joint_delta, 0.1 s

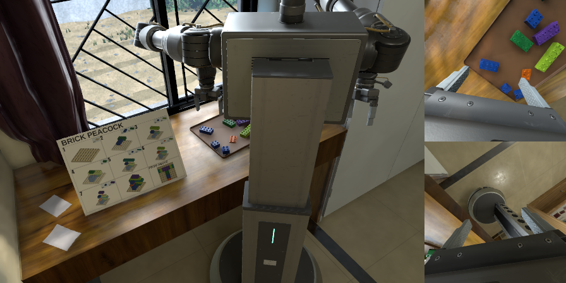R joints 103 -20 136 140 46 -1 -128, 251 -313 217, -35 1 -94, -87 -37 32, 110. L joints 78 48 -109 117 -67 -19 -40, 400 310 126, 0 -2 -100, -28 -96 2, 110. Torso joints 842. Base. Camera -810 65 924, 77 15 -63, 15 -99 -5

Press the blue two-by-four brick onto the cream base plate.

R500500500499500501500500 L469514506493499474464500 B500500500
